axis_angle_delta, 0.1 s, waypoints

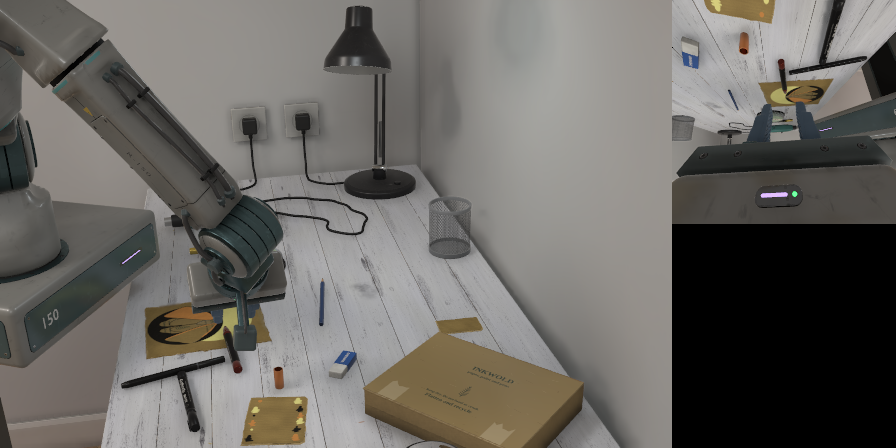R 418 -13 113, -38 55 -74, -82 -57 0, 31. Camera 884 -868 634, -32 86 -39, 94 33 -5

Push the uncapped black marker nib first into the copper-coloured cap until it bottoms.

position: -1.3 2.4 -4.7; rotation: -0.82 -0.14 -0.55 0.7
